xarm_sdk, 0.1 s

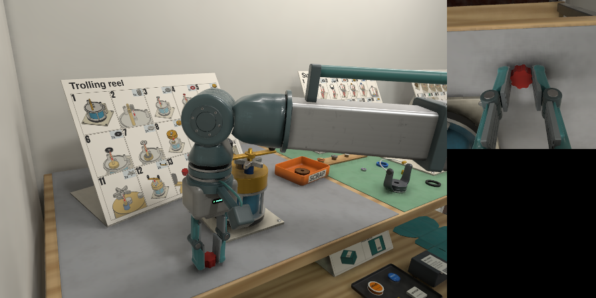R 656 -463 19, 0 0 -100, 100 0 0, 23. Base. Camera 846 -104 336, -48 -82 -32, -87 50 3
arm.set_servo_cartesian([655.6, -463.1, 18.8, -179.9, -0.2, 89.8])
arm.set_gripper_position(208)
base.move(0.0, 0.0, 0.0)

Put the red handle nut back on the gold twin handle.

arm.set_servo_cartesian([655.6, -463.1, 36.6, -179.9, -0.2, 89.8])
arm.set_gripper_position(132)
